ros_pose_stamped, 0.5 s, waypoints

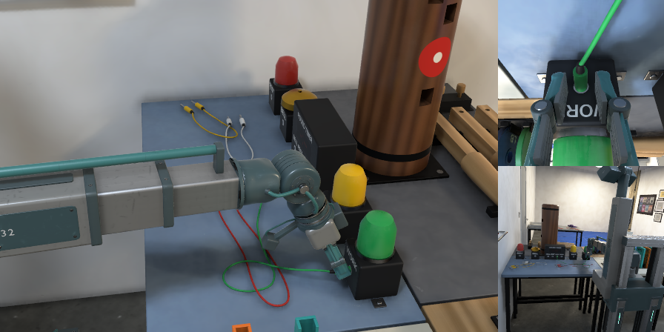R 777 84 60, 43 0 -90, 0 100 0, 28. Base. Camera 470 -678 792, 15 83 -54, 99 -17 1
pose: {position: {x: 0.7767, y: 0.0840, z: 0.0600}, orientation: {x: -0.002, y: 0.976, z: -0.002, w: 0.218}}
gripper: {position: 0.0277}
base: {forward: 0.0000, left: 0.0000, turn_left: 0.000}

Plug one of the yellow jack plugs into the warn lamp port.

pose: {position: {x: 0.7369, y: 0.1530, z: 0.1045}, orientation: {x: -0.132, y: 0.967, z: 0.027, w: 0.217}}
base: {forward: 0.0000, left: 0.0001, turn_left: 0.000}
